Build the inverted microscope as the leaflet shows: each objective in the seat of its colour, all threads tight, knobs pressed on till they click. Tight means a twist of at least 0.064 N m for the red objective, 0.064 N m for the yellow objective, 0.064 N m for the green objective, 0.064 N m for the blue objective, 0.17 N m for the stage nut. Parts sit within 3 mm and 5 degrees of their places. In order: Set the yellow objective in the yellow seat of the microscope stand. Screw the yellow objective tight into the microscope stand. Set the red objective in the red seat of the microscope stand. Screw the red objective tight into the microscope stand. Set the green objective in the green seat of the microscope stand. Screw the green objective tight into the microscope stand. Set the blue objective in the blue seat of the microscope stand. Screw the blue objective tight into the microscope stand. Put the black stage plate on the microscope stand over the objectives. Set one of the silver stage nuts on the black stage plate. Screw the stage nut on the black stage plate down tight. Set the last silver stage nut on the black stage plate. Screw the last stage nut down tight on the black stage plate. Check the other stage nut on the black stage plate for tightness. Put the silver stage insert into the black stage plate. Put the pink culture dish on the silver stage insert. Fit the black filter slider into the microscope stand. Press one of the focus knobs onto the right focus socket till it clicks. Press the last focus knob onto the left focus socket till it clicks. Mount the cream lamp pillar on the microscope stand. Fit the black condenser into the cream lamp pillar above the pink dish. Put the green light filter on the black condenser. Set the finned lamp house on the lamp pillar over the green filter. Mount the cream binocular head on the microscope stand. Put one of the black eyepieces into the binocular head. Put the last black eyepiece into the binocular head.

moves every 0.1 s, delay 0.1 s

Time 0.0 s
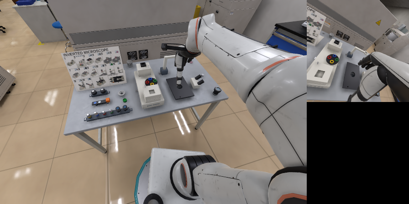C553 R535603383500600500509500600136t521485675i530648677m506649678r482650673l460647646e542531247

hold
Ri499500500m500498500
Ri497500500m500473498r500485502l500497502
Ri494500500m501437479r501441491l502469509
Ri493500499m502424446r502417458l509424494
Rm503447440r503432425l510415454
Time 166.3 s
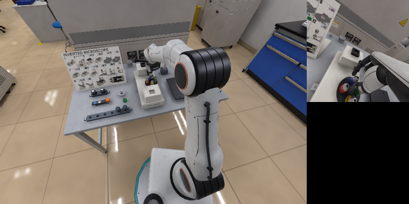C553 R494649433499600500501500600000t505550677i539580678m510563596r486560585l469558577e527544309

Rt505504500i496495499m500500501
Ri497496499m500500501l500500501
Rt505502500i496497499r500500501
Rt506501499i495498498m500500501
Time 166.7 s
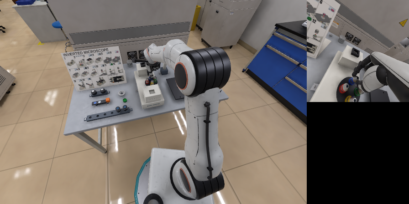C553 R494649433499600500501500600000t507552677i536579678m510563597r486559587l469557578e527544309

Rt508500499i494498498
Rt509501499i494498498
R501498499t510502499i494497498
Rt510503499i494496499
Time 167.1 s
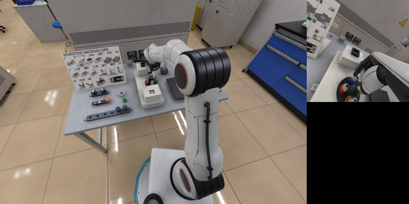C553 R494649433499600500501500600005t513548677i529584678m510563598r486559587l469557579e527544309

Rt509504499i495496499
Rt505500500i496500500
Rt503498499i499502499
Rt502496499i500504499m500500501
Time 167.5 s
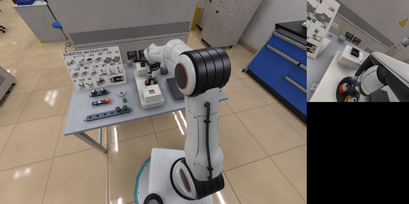C553 R494649433500600500501500600008t520545677i522586678m510563598r486559587l469557579e527544309

Rt499497500i502503500
Rt492500500i507501500
Rt486504500i513496500
Rt485508500i514493500
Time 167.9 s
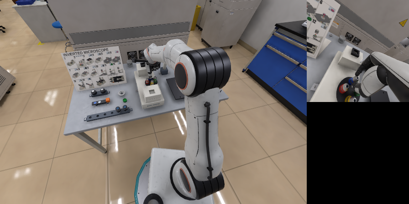C553 R494649433499600500501500600012t516542676i528588678m510563598r486559587l469557579e527544309

Rt491508500i509492500
Rt498507500i502493500
Rt503507499i497493499
Rt504506500i495494499
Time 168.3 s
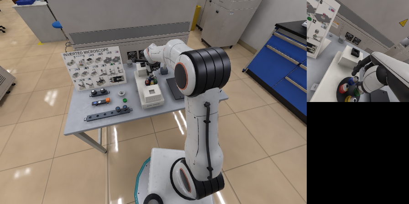C553 R494649433499600500501500600000t505551677i539580678m510563598r486559587l469557579e527544309

Rt504503500i496496499
Rt505502500i497497499
Rt506501499i496498498
Rt507500499i495499498
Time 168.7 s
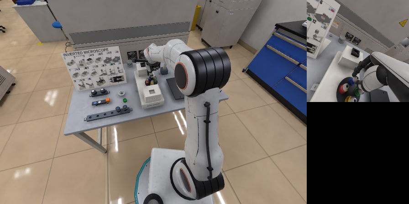C553 R494649433499600500501500600000t508552677i536579679m510563598r486559587l469557579e527544309

Rt508501499i494499498
Rt509501499i493498498
Rt509502499i493497499
Rt508504499i494496499
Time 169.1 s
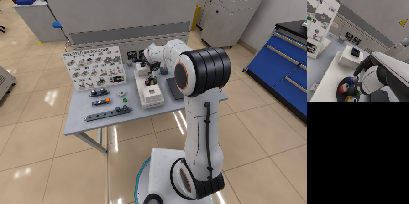C553 R494649433499600500501500600006t515547677i528584678m510563598r486559587l469557579e527544309

Rt507505499
Rt503499500i498501500
Rt502496499i499504499
Rt501496499i501504499
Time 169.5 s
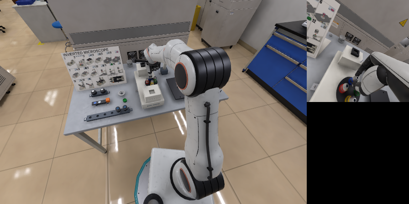C553 R494649433500600500501500600009t520544677i522586678m510563598r486559587l469557579e527544309

Rt495498500i505502500
Rt488502500i511498500
Rt485507500i514494500
Rt488508500i512492500
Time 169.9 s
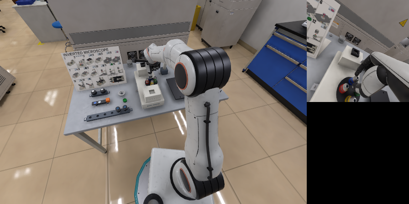C553 R494649433499600500501500600011t512543676i531587678m510563599r486559587l469557579e527544309

Rt495508500i505493500
Rt501507499i498493499
Rt504507499i495494499
Rt505504500
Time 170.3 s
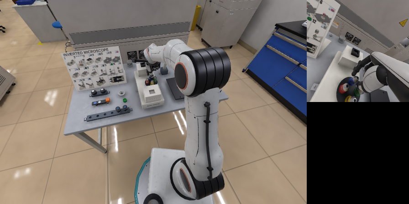C553 R494649433499600500501500600000t506552676i538579678m510563599r486559587l469557579e527544309

Ri497497499
Rt506502500i497497499
Rt507501499i495498498
Rt508500499i494499498
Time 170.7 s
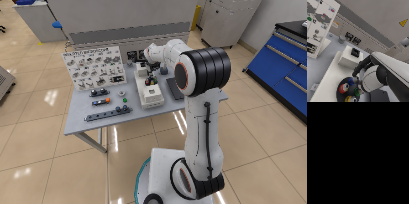C553 R494649433499600500501500600000t508552677i535580678m510563599r486559587l469557579e527544309

Rt509501499i493498498
R501499499t510502499i494497498
Rt509503499i494496499
Rt508504499i496496499
